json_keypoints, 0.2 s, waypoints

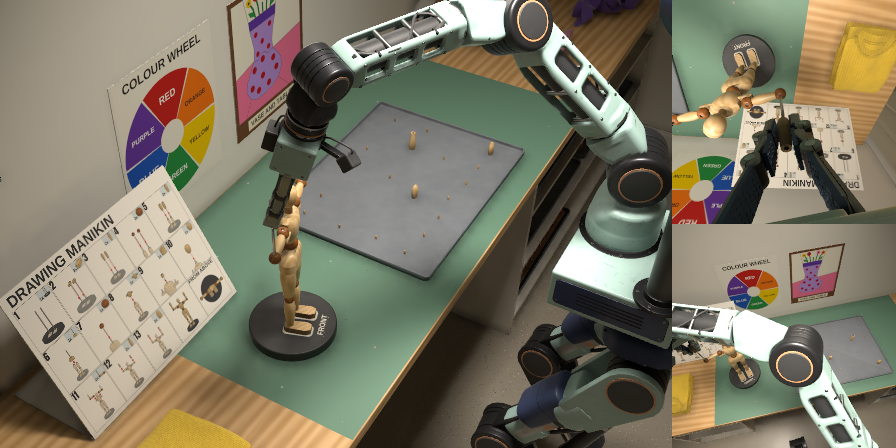R 482 442 390, 28 5 -96, -34 94 -5, 16. Base. Camera -173 1364 1339, 38 -65 -65, -86 -51 0
{"arm": {"points": [448.4, 435.5, 504.4, 488.5, 424.7, 390.4, 476.1, 458.8, 388.6]}, "base": [0.0, 0.0, 0.000]}

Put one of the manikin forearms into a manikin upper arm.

{"arm": {"points": [449.3, 435.6, 499.4, 486.7, 432.9, 385.0, 479.7, 451.6, 384.0]}, "base": [-0.1, -0.3, 0.000]}
